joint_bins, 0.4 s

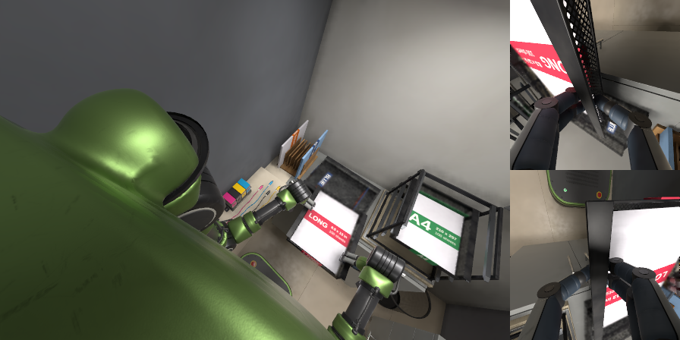R joints -5 -12 117 -18 -99 -94, 399 -175 137, 4 38 -92, -13 92 38, 0, tips 0 -7 144, 12 8 142, -12 7 145. L joints -16 -7 108 -16 -85 -67, 496 82 136, 37 -49 -79, 9 87 -49, 3, tips 0 7 144, 12 -12 145, -12 -15 147. Torso joints 750. Base. Camera 83 49 943, 39 38 -84, 70 -72 0

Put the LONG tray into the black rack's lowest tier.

190 114 133 138 150 60 0 128 128 128 128 128 128 128 128 128 68 123 127 117 107 194 0 128 126 126 128 130 127 128 130 127 128 128 128 128
